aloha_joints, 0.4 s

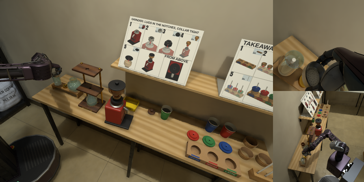R joints 86 23 -102 112 46 -64 74, 471 52 195, -1 0 -100, 88 47 -1, 54, tips 13 6 105, 20 71 105, 5 72 106, -9 36 47, -18 35 43. Torso joints 742. Base. Camera 321 -1040 867, 53 56 -64, 77 -62 10
[1.509, 0.409, -1.783, 1.962, 0.802, -1.123, 1.294, 0.66, 0.013, 0.006, 0.105, 0.020, 0.071, 0.105, 0.005, 0.072, 0.106, -0.009, 0.036, 0.047, -0.018, 0.035, 0.043, 0.742, 0.000, 0.000, 0.000]

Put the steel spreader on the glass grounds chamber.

[1.475, 0.206, -1.790, 1.793, 0.784, -1.123, 1.320, 0.48, 0.014, 0.020, 0.104, 0.019, 0.063, 0.105, 0.005, 0.066, 0.105, -0.009, 0.036, 0.046, -0.018, 0.035, 0.043, 0.738, 0.000, 0.000, 0.000]
